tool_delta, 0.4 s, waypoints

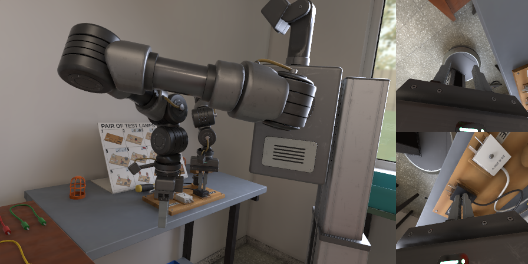R 48 352 1044, 0 100 0, -100 0 -4, 6. L -63 320 676, 0 100 0, -3 0 100, 50. Base. Camera 403, 1 12 99, 100 -9 0

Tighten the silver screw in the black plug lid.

R499500501500499607494 L500500500500499501500 B500500500
